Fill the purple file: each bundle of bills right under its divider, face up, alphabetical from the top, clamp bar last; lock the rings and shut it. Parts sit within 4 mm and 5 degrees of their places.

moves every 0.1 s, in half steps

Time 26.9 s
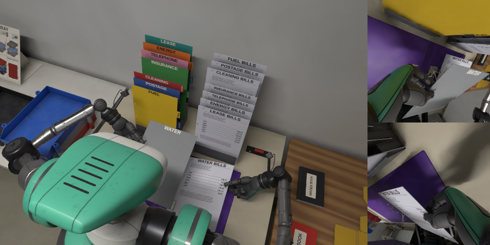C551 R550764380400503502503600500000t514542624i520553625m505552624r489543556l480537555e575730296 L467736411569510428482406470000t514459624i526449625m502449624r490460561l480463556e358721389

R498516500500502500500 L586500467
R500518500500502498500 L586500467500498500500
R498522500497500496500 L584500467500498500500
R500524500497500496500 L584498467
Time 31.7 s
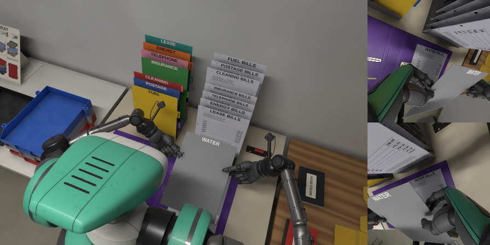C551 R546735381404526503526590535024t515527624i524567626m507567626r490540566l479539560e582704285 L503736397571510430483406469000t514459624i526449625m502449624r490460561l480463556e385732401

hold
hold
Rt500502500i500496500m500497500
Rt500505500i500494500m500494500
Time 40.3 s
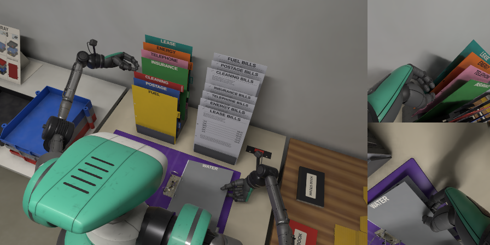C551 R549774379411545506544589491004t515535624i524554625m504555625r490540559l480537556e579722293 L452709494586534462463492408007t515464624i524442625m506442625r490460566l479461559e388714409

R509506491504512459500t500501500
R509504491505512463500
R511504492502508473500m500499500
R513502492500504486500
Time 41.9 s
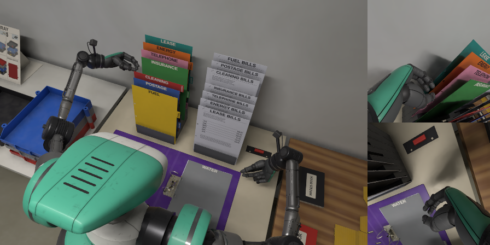C551 R568754393410543497541589521007t515536624i523558625m506558625r490540565l479539559e579722304 L452709494586534462463492408007t515464624i524442625m506442625r490460566l479461559e388714409

R528436567531472516500
R525438561540480508500
R522442553549486501500
R519446548556492494500e503496495
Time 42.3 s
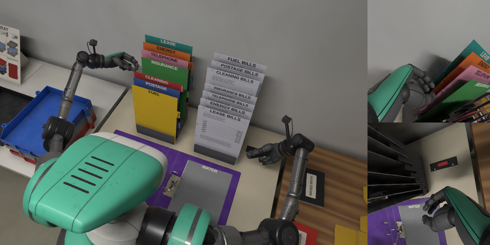C551 R573742405409540496533580551007t515536624i523558625m506558625r490540566l479539559e577722317 L452709494586534462463491408007t515464624i524442625m506442625r490460566l479461559e388714409

R517448546561496491500
R517446548565498490500
R518446550567498490500
R518446550569498490500
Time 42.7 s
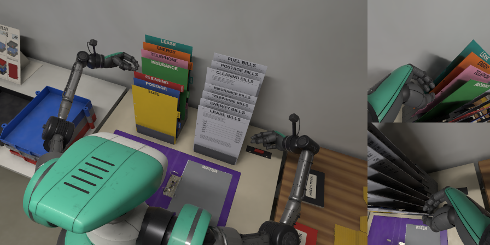C551 R577731416411544513535546581007t515536624i523558625m506558625r490540566l479539559e578723315 L452709494586534462463492408007t515464624i524442625m506442625r490460566l479461559e388715410

R515450546563498490500
R514458540555500492500
R511468533544500493500
R508478523530500496500
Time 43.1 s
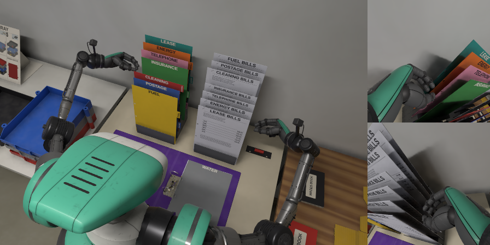C551 R580723424414542528536513592007t515536624i523558625m506558625r490540566l479539559e575728316 L452709494586534462463492408007t515464624i524442625m506442625r490460566l479461559e388715410

R504486512518500497500
R501492504
R500498500
hold
hold
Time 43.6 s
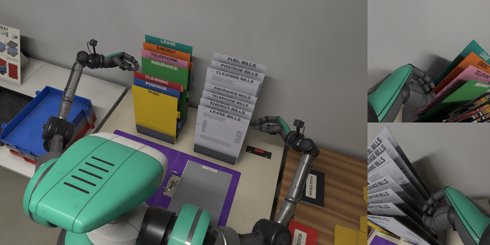C551 R580722425414541530536507593007t515536624i523558625m506558625r490540566l479539559e574729317 L452709494586534462463492408007t515464624i524442625m506442625r490460566l479461559e388715410

R485500506 L513498494
R470500513 L528498486e491508493
R460500516 L536498482
R462498514 L534498485
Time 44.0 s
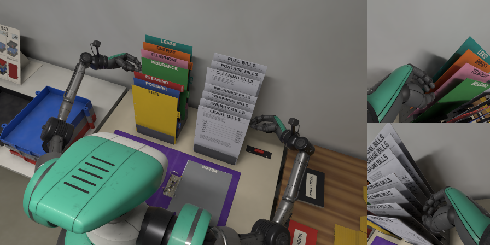C551 R575722427414541530536507593007t515536624i523558625m506558625r490540566l479539559e574730318 L456709492586534462463492408007t515464624i524442625m506442625r490460566l479461559e387716409

R466500513 L534498485
R471500510 L530500487
R481502507i501502501 L517500493i500499501
Ri501504501
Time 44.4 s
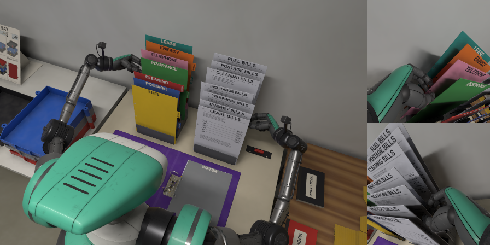C551 R570722429414541531537507593006t515536624i523555624m506557625r490540566l479539559e573731318 L462709489586534462463492408006t515464624i524443625m506443624r490460566l479461559e387718408

Rm500501501 Lm501499501
Ri501505501
Rt500501501i501501502m500499501 L502502500t500497500i500502500m501501501
R498502500t500503500i501499501m500496500 L502502498t500495500i500505500m500504501
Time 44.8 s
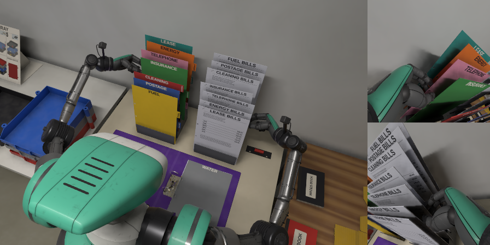C551 R570722429414541531537507593005t515536624i524555625m506556625r490540566l479539559e573731318 L462709489586534462463492408004t515463624i524443626m507443625r490460566l479461559e387718408

R496502499t500504500i500497500m500496500 L500500498
Rt500505500i500495500m500495500 Lt500495500i500505500m500506500
Rt500504500 L497498496t501492497i499504498m499504498
R500498498t500506498i499498499m500498499 Lt503480491i497509495m499509494r500500498l500499498
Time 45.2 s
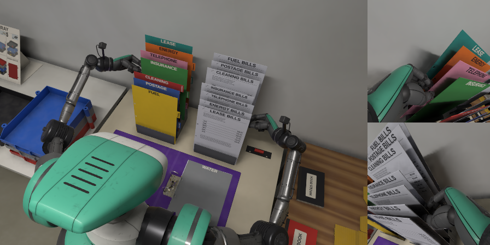C551 R569722429414541530536507593000t515538625i524552626m506552626r490540566l479539559e573731317 L462709489586534462463491408000t515460625i524448625m506447626r490460566l479461559e387718408

Rt502518492i497493496m499493495r500500498l500501498 Lt504469484i496513493m498513491r500500497l501500497
Rt504529485i496488493m499488491r500500497 Li497514493l501499497
Rt504529485i497487493m499486492l501500497 Lm500514492r500500497l501499497
Ri497485493m498485492r500500497l501500497 Lr500500497
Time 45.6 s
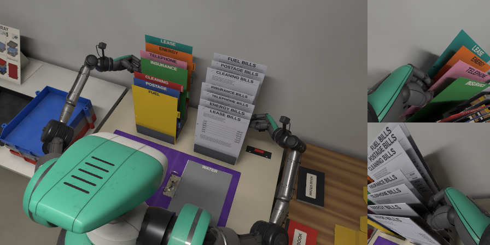C551 R569722429414541530536508593000t515542623i523552625m505552624r490540563l479539557e573731317 L462709489586534462463492408000t515458624i526449624m503448624r491460562l479460556e387718408

Rt504528486r500500497 Ll502503500
Rl500500498
Rr500500497l500500498
hold
Rr499501497l500501498
Li493512494
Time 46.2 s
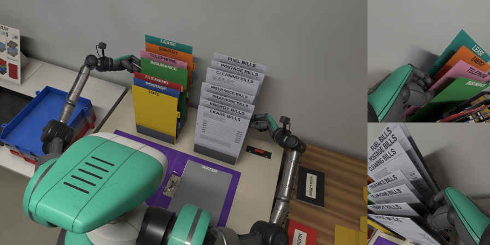C551 R569722429414541530536507593000t514541623i521552625m504552625r490540559l479540553e573731317 L462709489586534462463491408000t515458624i527449624m505448624r491460561l481463556e387718408

hold
Rr500501499l500501499
hold
hold
Rt504528486r500501499l501498502
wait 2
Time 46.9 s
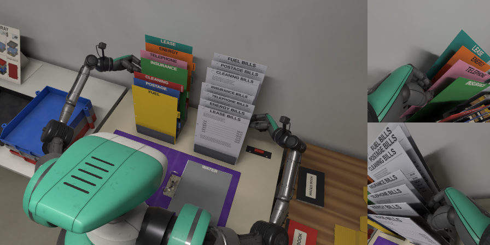C551 R569722429414541530536507593000t514541623i521552625m504552625r490542557l479539553e573731317 L462709489586534462463492408000t515458624i521448624m505447625r491460561l481463556e387718408

Rl502498502
Rl502498502
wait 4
R502496498 L500496500
R503490495502502500500 L498494500500498500500
R507478495504508501500 L494482501501492496500
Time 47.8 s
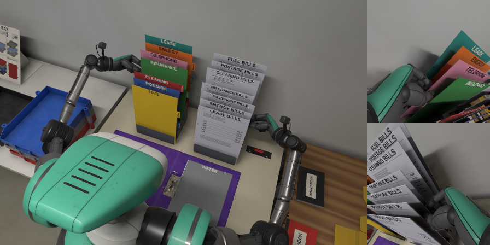C551 R570721428414541531537507593000t514541623i521552625m504552625r490542557l480537555e573731317 L462709489586534463463492407000t515458624i521448624m505447625r491460561l481463556e387718408

R511468492509512505500 L488470502501486492500
R513456490511516504500 L484456504502484490500
R511450492509516507500e509492476 L484450504502484490500
R510442497507510507500 L490444503500490490500
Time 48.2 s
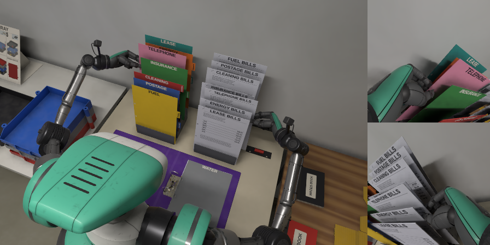C551 R572713427417536542546503589000t514541623i521552625m504552625r490542557l480537555e574731312 L460701490592529472472495404000t515458624i521448625m505448624r491460561l481463556e382719406

R508440499505504507500 L493438505499494492500
R508436501503502506500 L495434507497498492500
R506436501503500506500 L497434505497500492500
R507432503503500504500 L496430503499500492500
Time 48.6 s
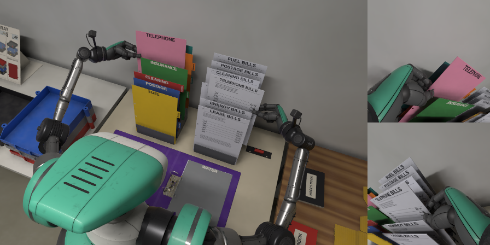C551 R574701428416532544547503588000t514541623i521553625m504551624r490542557l480537555e576727315 L459688492594523474474495404000t515458623i521447625m505448624r491460561l481463556e384714408

R505426505 L496422503501498492500
R505410507501502504500 L497406505500500490500
R507396507 L497392507500500490500
R507390507 L497390505500500490500e522438515
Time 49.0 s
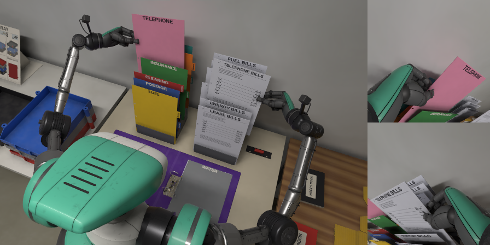C551 R575683429416530545548503588000t514541623i521553625m504551624r490542557l480537555e577719322 L458670493595517474474497403000t515458623i521447625m505448624r491460561l481463556e388706411

R507394507500500502500 L496394503502498490500e520438513
R505398507 L494398499502498490500e518440509
R503398506502500502500 L495398497504500489500
R505396503 L495396495506500489500
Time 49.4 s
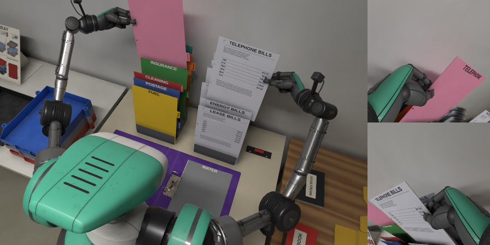C551 R576662431415529544547503588000t514541623i521553625m504551624r490542557l480537555e577706331 L457648493596512474474501403000t515458623i521447625m505448624r491460561l481463556e392693413

R504394501 L493392493506500489500
R502400500502502500500 L490404487505498491500
R499412494 L489422479503500493500
R490438475 L484450464500500498500
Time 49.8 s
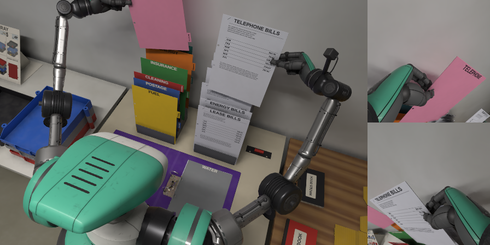C551 R576642431416529545547502588000t514541623i521553625m504551624r490542557l480537555e575691338 L456629491597507475475506403000t515458623i521447625m505448624r491460561l481463556e396681413

R482462458496500503500 L480474448496500503500
R476496449491500505500 L481506442491498507500
R472522452485500506500e520526461 L485530442488500512500
R473548470479500509500 L493556451484502515500
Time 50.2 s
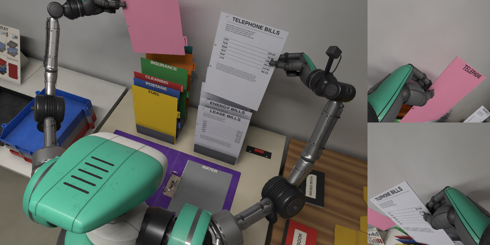C551 R572640422415530543548509587000t514541623i521553625m504551624r490542557l480537555e577693333 L452629480596510475475499403000t515458623i521447625m505448624r491460561l481463556e387688412

R478564485475498512500 L499574456480504517500e449542485
R478574491472496512500 L502594457477504520500e447542482
R481574483472496512500 L501602453475504522500
R481572470471496510500 L498600448475504522500
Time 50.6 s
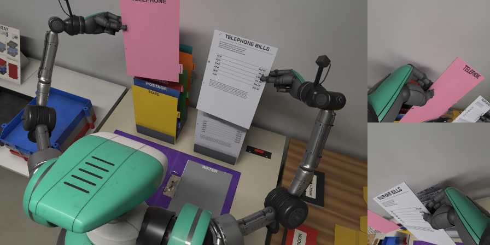C551 R567654419412530537545529585000t514541623i521553625m504551624r490542557l480537555e579699328 L452647471594518472475481405000t515458623i521447625m505448624r491460561l481463556e376697408

R484576458471494510500 L497596442475506520500
R482586446468492513500 L493592438472508516500
R481598438464492514500 L490590435472510514500
R478606435462492514500 L487592429472510512500
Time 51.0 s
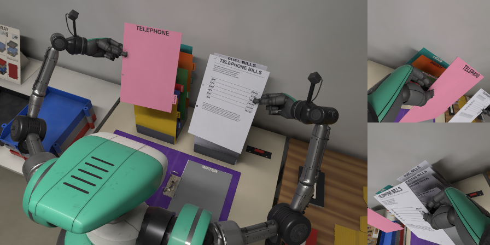C551 R564672408408530526538551577000t514541623i521553625m504551624r490542557l480537555e582707318 L451666458590523464475461412000t515458623i521447625m505448624r491460561l481463556e366704401

R475608431462490516500e508526422 L484596421470512513500e435516445
R475610431462490516500 L481600416468512513500
R475610431462490516500 L483602416468512513500
R478612435462490514500 L486602419467512511500
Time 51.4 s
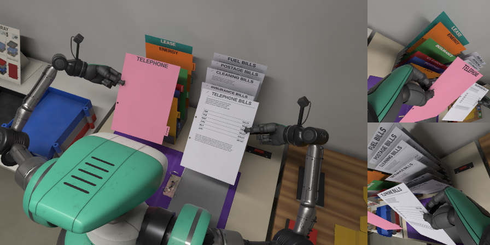C551 R559694394404525514528573563000t514541624i521553625m504551624r490542557l480537555e583711301 L448686441585522453473441424000t515458624i521447625m505448624r491460561l481463556e353706389

R479612440460490514500 L487606425467512511500
R484616450460492514500 L490610435466512513500
R488620459460494516500 L495614442466512513500
R493624469460494516500 L500618449464510514500
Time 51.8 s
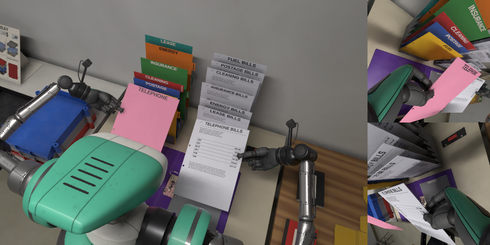C551 R555717383401517503516590541000t514541624i521553625m504551624r490542557l480537555e582712291 L446708427580516442474422443000t515458624i521447625m505448624r491460561l481463556e344700378

R496626476460496516500 L501618455464508514500
R500628484460496516500 L503610463468508513500
R500628488458496516500 L504596471471506510500
R500614490462498514500 L503572479479504509500
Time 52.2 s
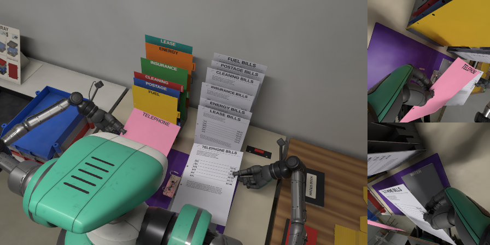C551 R555743379400505497504599514000t514541624i521553625m504551624r490542557l480537555e579721294 L446730419576508435479409464000t515458624i521447625m505448624r491460561l481463556e345704378

R499598492467498511500 L502546486487504506500
R499570494477498508500 L501522492494502503500
R499546496484498504500
R501522496
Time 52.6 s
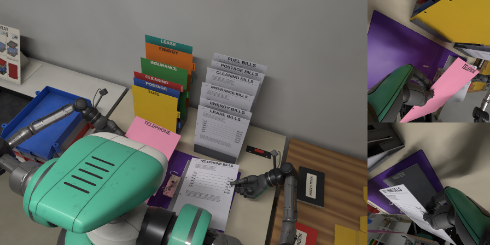C551 R555759378400498495498600496000t514541624i521553625m504551624r490542557l480537555e577728300 L447737416574506434480407470000t515458624i521447625m505448624r491460561l481463556e346707379

hold
hold
R500498500
R498500502 L502498500
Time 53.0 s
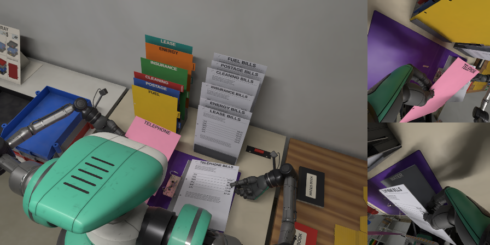C551 R555760378400498495498600495000t514541624i521553625m504551624r490542557l480537555e577728300 L447736416574506434481407470000t515458624i521447625m505448624r491460561l481463556e346707379

R490502503504504499500 L514500496
R481502505508506499500 L528500488
R477504506512508496500 L549500478502500498500
R475506508512508496500 L563498474503498495500e517526516
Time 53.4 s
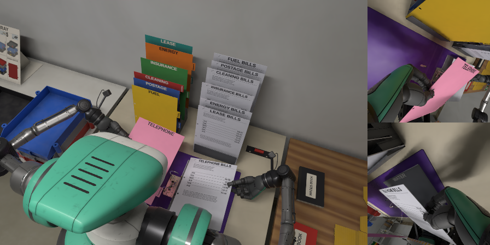C551 R552760379400499499499600500000t514541624i521553625m504551624r490542557l480537555e577728297 L452737414574506433480407469000t515458624i521447625m505448624r491460561l481463556e348711380

R481512505508506499500 L576500470503496493500e525534520
R486516504504504499500 L582500467e530540524
R494518503502502500500 L586500465501498494500
R496518501 L586500465503498493500
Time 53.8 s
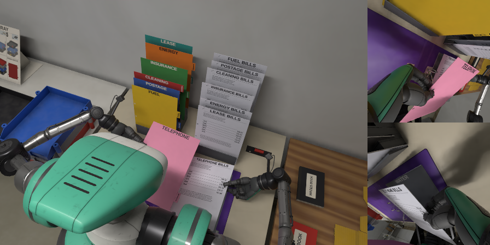C551 R548764380400501502501600504000t514541624i521553625m504551624r490542557l480537555e576728295 L468737408576504435477408467000t515458624i521447625m505448624r491460561l481463556e354719385

R500518500500500498500 L586500465503496493500
R500520500 L584500465503496495500
R500522500499500496500 L584500465503496495500
R498522500497500496500 L582500467503498495500
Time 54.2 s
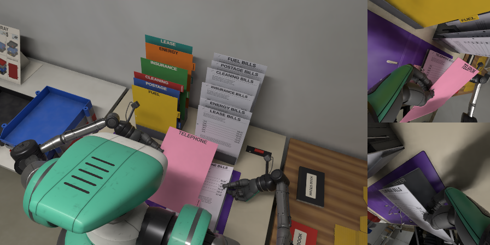C551 R548768380400502502502600504000t514541624i521553625m504551624r490542557l480537555e575730295 L486737401577503436474410465000t515458624i521447625m505449624r491460561l481463556e364728391

R498514498 L576500470503498495500
L565500474501498496500
L547500479501498496500
R500498500 L532500485
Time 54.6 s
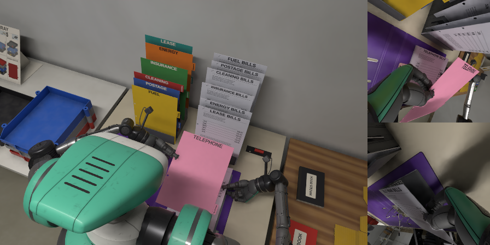C551 R548770380400504502504600502000t514541624i521553625m504551624r490542557l480537555e575730295 L499737396577502437472411463000t515458624i521447625m505449624r491460561l481463556e375734394

L515500494
R500500500
hold
hold
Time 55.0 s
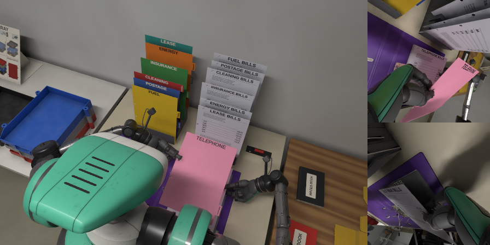C551 R548770380400504502504600502000t514541624i521553625m504551624r490542557l480537555e575730295 L502737395578502437472412463000t515458624i521447625m505449624r491460561l481463556e376734395

R500498500499502494500t503522490i499488495m501490494l500500501
R500498498500504488500t501508497i500496498m500496498
R500498498499506478500t500499500i500501500m499500500l501500500
R497502496496506470500t499499500i500502500m498501500l501500500
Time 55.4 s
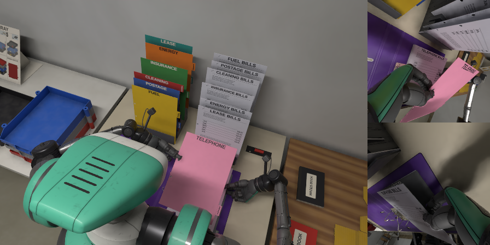C551 R548770380401512504512599502000t515539624i521553625m505551624r490542557l480537555e576728293 L501737395578502437472412463000t515458624i521447625m505449624r491460561l481463556e376734395

R499506496494510460500t500499500i499502500m499502500
R501510494493512455500t500498500i499503500m500503500
R503504493495512450500t500495500i500506500m500507500r500499502l500500501
R501500494493512451500t500490500i502510500m500514500r500497503l500501502
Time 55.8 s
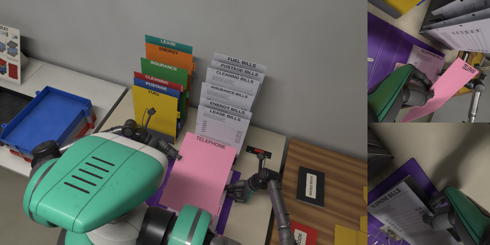C551 R549773379409541510541591496005t514537624i520557625m504556625r490542557l480537555e579720289 L501737395578502437472412463000t515458624i521447625m505449624r491460561l481463556e376734395

R501500496493512455500i503509500m501514500r500499506l500501502
R503502495494510462500i502506500m502508500r500499504l500501502
R509502495497506478500t501497500i502503500m502501500r500500503l500501502
R515500492499502492500r500500502l500501502
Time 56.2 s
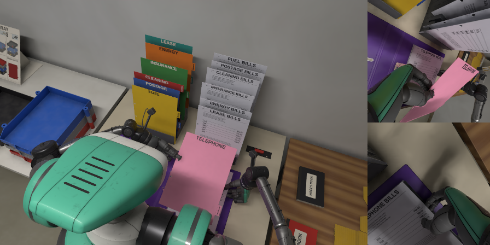C551 R550774378424563514562577489024t515528624i523567625m506568625r490540562l479538558e580716289 L501737395578502437472412463000t515458624i521447625m505449624r491460561l481463556e376734395

R517500491r500500502
R517498493m500499501r500500502
R521490491r500500502
R527478490502498502500i500499500r500500502
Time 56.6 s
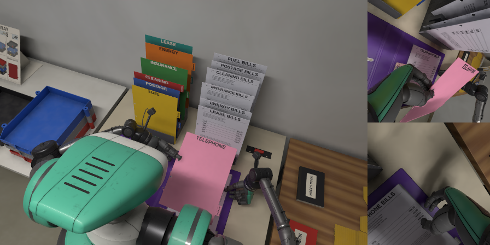C551 R554773377424564514563577489024t515528624i524567625m506566625r490540565l479539559e581713287 L501737395578502437472412463000t515458624i521447625m505449624r491460561l481463556e376734395

R527466490505494505500
R521458491510492511500
R515442494517486518500
R512428496524482525500
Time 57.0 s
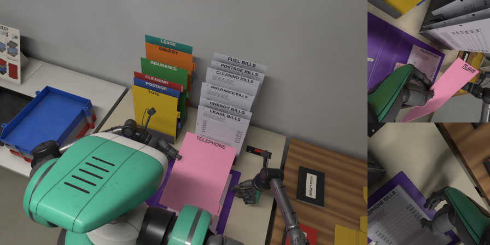C551 R558765375419557514558582498024t515528624i524566625m506566626r490540566l479539559e582703283 L501737395578502437472412463000t515458624i521447625m505449624r491460561l481463556e376734395

R512412496529478532500
R514404498531476534500
R514408498531476532500
R506420501527480528500
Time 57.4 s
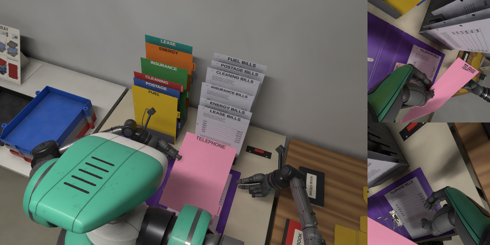C551 R561746374407536510537590523024t515527624i524566625m506566626r490540566l479539559e581688281 L501737395578502437472412463000t515458624i521447625m505449624r491460561l481463556e376734395

R487440506519486521500
R466458515512490514500
R445476522507494507500
R437490526503498504500
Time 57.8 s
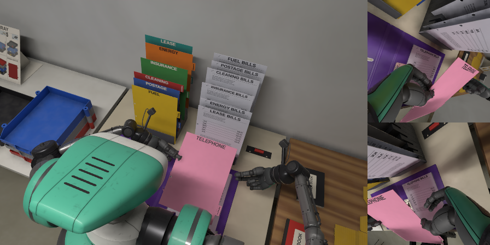C551 R555736377403525505525590535024t515527624i524566625m506566626r490540566l479539559e581690281 L501737395578502437472412463000t515458624i521447625m505449624r491460561l481463556e376734395

R444496521
R460498516
R477498510
hold
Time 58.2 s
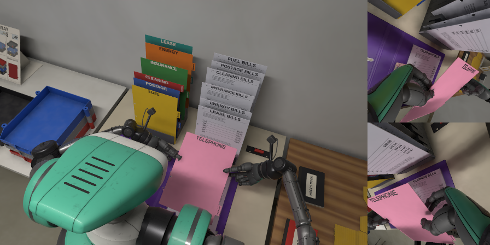C551 R546735380403525505525590535024t515527624i524566625m506566626r490540566l479539559e582696282 L501737395578502437472412463000t515458624i521447625m505449624r491460561l481463556e376734395

hold
hold
Rt500504500i500496500m500495499
Rm500495499
Ri500496500m500495500
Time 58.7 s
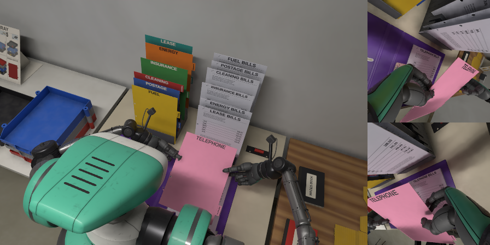C551 R546735380403525505525590535018t515530624i524563625m506563625r490540566l479539559e582696282 L501737395578502437472412463000t515458624i521447625m505449624r491460561l481463556e376734395

Rt500503500i500496500m500496500
Rt500503500i500496500m500496500
Ri500496500m500495500
Rt499503500i500496500m500496500
